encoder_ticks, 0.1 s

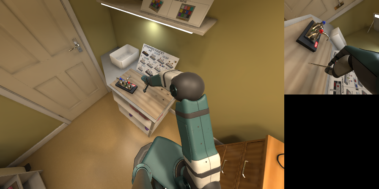R joints -50 45 96 -7 -27, 490 507 136, 34 -1 -94, 32 94 10, 2, tips 17 34 124, 16 58 125, 7 44 67. Torso joints 655. Base. Head 35 57. Camera -2 214 814, 45 31 -84, 57 -82 0
1481,2556,3137,1969,1742,2,17,34,124,16,58,125,7,44,67,655,0,0,2048,2444,2692

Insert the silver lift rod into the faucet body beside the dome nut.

1463,2556,3157,1912,1641,0,18,39,123,17,53,124,7,44,67,655,0,0,2048,2443,2692
